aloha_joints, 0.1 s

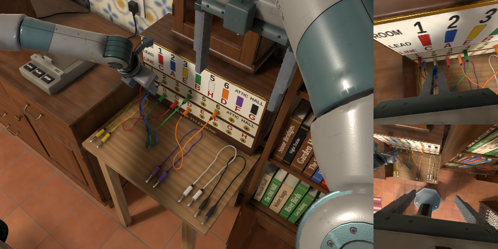R joints 143 13 -104 66 -42 110 -128, 530 -60 549, 0 0 -100, 6 -100 0, 128. L joints 114 51 -117 107 -103 64 63, 694 321 144, 45 3 -89, 5 -100 0, 11. Torso joints 523. Base. Camera 183 -230 917, 48 37 -79, 64 -77 3
[1.987, 0.885, -2.046, 1.875, -1.789, 1.117, 1.102, 0.09, 2.496, 0.223, -1.813, 1.154, -0.734, 1.918, -2.227, 1.00, 0.523, 0.000, 0.000, 0.000]

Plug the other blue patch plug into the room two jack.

[1.971, 0.884, -2.047, 1.871, -1.807, 1.103, 1.111, 0.00, 2.497, 0.222, -1.813, 1.154, -0.733, 1.918, -2.227, 1.00, 0.523, 0.000, 0.000, 0.000]
